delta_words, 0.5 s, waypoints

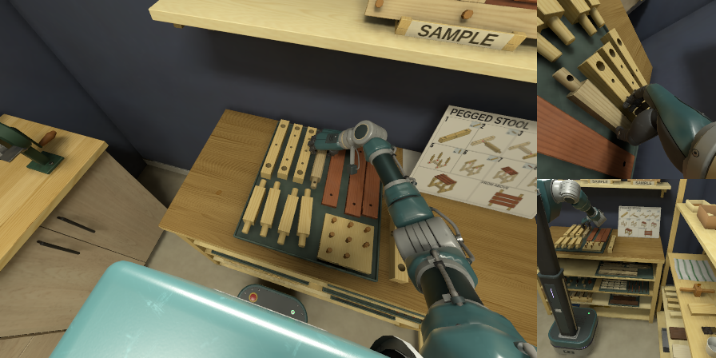R 201 658 498, 11 94 33, -95 0 30, 39, tips 15 21 124, 21 75 125, 4 75 125, -13 75 122, -28 77 109. Base. Head 18 60. Camera 1582, 0 86 50, 100 0 0

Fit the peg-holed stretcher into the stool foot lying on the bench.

R down 21 near 2 tipaway 0 open 2t499498500i500500501m500499501r500499500l500499500 B500500500
